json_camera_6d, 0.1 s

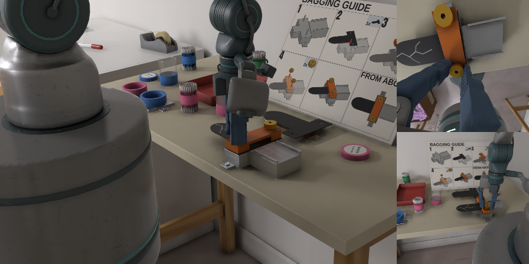R 81 12 1086, 5 92 40, 15 39 -91, 26. Camera 514, -6 -91 -40
{"arm": {"position": [0.081, 0.012, 1.086], "rotation": [0.987, -0.106, 0.117, 0.149, 0.388, -0.909], "gripper": 0.026}}

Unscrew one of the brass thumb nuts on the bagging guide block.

{"arm": {"position": [0.083, 0.009, 1.085], "rotation": [0.954, -0.171, 0.246, 0.293, 0.363, -0.885], "gripper": 0.015}}
